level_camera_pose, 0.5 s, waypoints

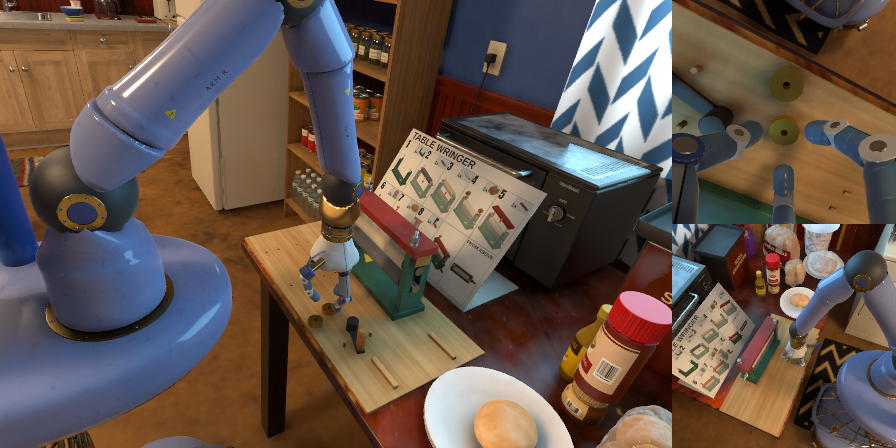R 38 554 638, 0 100 0, -46 0 89, 39, tips 0 -28 147, 24 14 147, -24 13 147. Base. Camera 606, 5 51 86, 100 -9 0
R510638410500600500454500589039t500500500i500500500m500500500 B500500500

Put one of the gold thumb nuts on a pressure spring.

R510646410500600500454500589039m499500500
